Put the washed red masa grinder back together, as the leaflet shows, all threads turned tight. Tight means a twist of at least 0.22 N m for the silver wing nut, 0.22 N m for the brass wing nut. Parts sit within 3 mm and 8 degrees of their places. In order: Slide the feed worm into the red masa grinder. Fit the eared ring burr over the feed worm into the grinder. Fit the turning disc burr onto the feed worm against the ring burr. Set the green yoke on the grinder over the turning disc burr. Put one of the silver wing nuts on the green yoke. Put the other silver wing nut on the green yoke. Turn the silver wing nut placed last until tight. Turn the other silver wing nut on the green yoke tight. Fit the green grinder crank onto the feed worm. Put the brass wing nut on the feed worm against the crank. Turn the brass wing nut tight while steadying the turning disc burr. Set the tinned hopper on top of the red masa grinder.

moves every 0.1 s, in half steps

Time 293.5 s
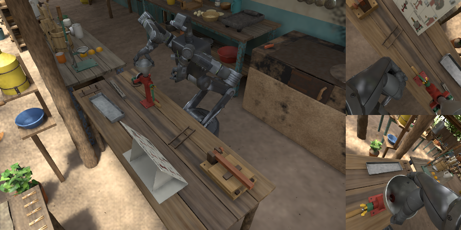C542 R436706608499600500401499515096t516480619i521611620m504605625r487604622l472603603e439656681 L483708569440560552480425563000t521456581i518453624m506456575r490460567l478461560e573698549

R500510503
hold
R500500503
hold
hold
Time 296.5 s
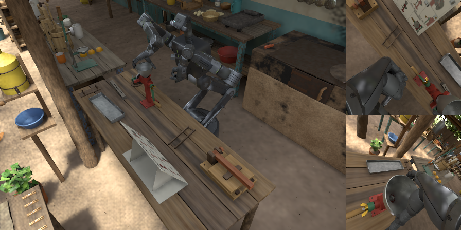C542 R436712608499600500401499515096t514470612i521621615m504621616r487621612l472618591e437658680 L483708569440560552480425563000t521456581i518453624m506456575r490460567l478461560e573698549

hold
Rt500503501
Rt501502501
hold
R499498504t501501501
R498488503
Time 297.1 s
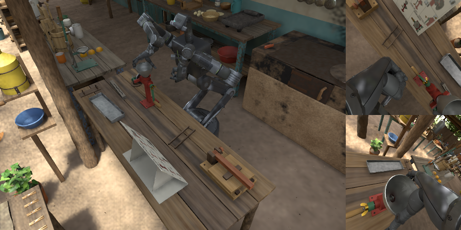C542 R436712608499600500401499515096t515470612i521621615m504621616r487621612l471618591e437658680 L483708569440560552480425563000t521456581i518453624m506456575r490460567l478461560e573698549

R498476503499498502500t500499500
R499460504t500501500
R500448510t500502501
R496446537e509476533
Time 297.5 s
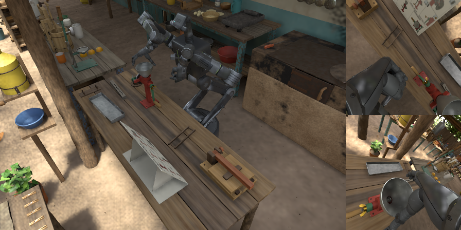C542 R435707608498600500401498514096t515470612i521621615m504621616r487621612l471618591e439656682 L483708569440560552480425563000t521456581i518453624m506456575r490460567l478461560e573698549

R489456568t500501501
R483472598
R478484614
R478490612t500501500
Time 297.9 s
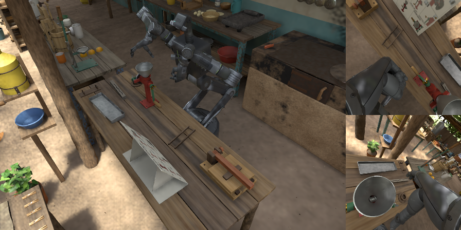C542 R432699627498600499401498514096t515472614i521621615m504621616r487621612l471618591e434653700 L483708569440560552480425563000t521456581i518453624m506456575r490460567l478461560e573698549

R484492596e484498586
R491494569t501500500
R494494547
R496496527
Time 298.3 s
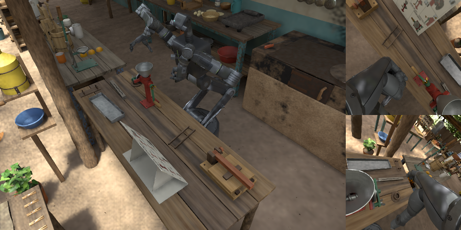C542 R429698641498600499401498514096t514473614i521621615m504621616r487621612l471618591e431653714 L483708569440560552480425563000t521456581i518453624m506456575r490460567l478461560e574698549

R496498512
hold
hold
R500498503
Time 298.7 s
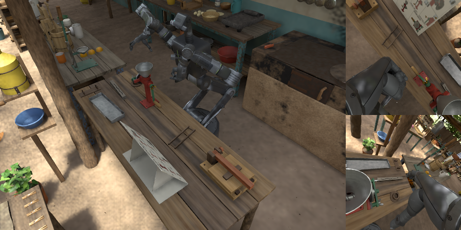C542 R428698643498600499401498514096t515473614i521621615m504621616r487621612l471618591e431653716 L483708569440560552480425563000t521456581i518453624m506456575r490460567l478461560e574698549

hold
hold
hold
hold
